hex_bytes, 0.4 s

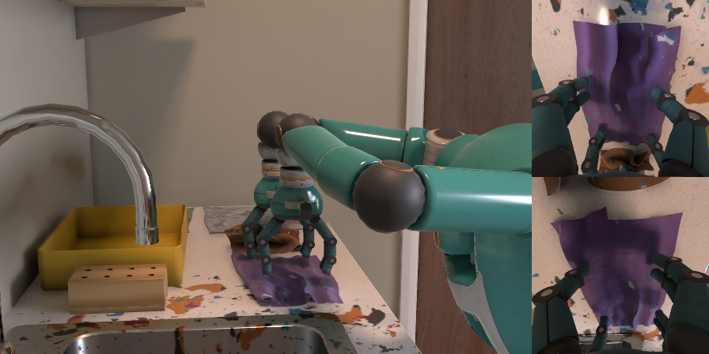R 22 375 1225, 1 100 0, 99 -1 12, 88, tips 0 -53 146, 12 52 147, -12 52 147. L 52 370 1116, 0 100 0, -99 0 -11, 88, tips 0 53 146, 12 -52 147, -12 -52 146. Base. Camera 412, 0 18 98, 100 1 0

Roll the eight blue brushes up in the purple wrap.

7FF80080D8008008004D48008008008008008008008008007FC7FE80F8008008004C8800800800800800800800800800800800800
